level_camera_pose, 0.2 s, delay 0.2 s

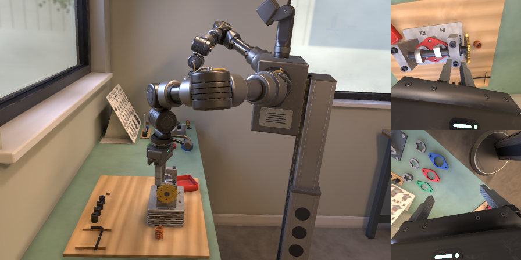R 14 387 1687, 0 100 0, 81 0 -59, 110. L -87 500 1017, 0 100 0, -28 0 -96, 21. Base. Camera 1533, 2 30 95, 100 -6 0
R503597672500600500581500441110 L478625504500600500472500404021 B500500500

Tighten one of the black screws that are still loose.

L478625504500600500408500460000
